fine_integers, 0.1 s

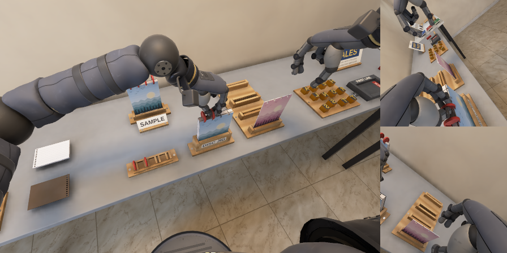R 429 -370 271, 1 0 -100, 99 16 0, 40, tips 15 19 125, 24 75 126, 6 74 125, -10 40 66, -21 39 60. L 441 -142 178, 1 -8 -100, -18 98 -8, 0, tips 15 -40 123, 24 -54 125, 7 -54 125, -10 -43 56, -22 -42 51. Base. Camera 123 -15 554, 59 -12 -80, -20 -98 0
42889,-37003,27141,20302,23900,21,3992,1477,1945,12464,2391,7461,12585,634,7412,12525,-986,4016,6618,-2107,3868,5982,44084,-14170,17816,-2905,31201,-1292,0,1518,-3982,12346,2359,-5365,12531,710,-5430,12467,-1036,-4313,5552,-2196,-4173,5079,0,0,0

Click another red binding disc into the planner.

42878,-36997,27167,20302,23899,25,3982,1490,1953,12466,2394,7466,12583,633,7431,12558,-992,4023,6588,-2080,3861,5986,44101,-14191,18200,-2899,31188,-1307,0,1811,-6276,11288,2068,-4102,11995,489,-4331,11869,-1059,-4347,5531,-2155,-4168,5075,13,1,1
